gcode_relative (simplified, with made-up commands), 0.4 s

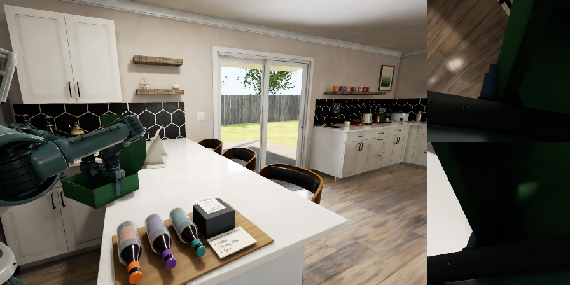R 432 -7 33, 0 1 -100, 0 100 1, 28. L 468 255 22, 0 0 -100, 1 -100 0, 9. Base. Camera -129 -878 466, 86 47 -20, 48 -88 -1

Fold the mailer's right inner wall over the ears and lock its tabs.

T1 G91 G1 X0.0 Y-6.4 Z4.5 A0.3 B0.1 C0.3 S0.0
T2 G91 G1 X0.0 Y0.0 Z0.0 A0.0 B0.0 C0.0 S0.0
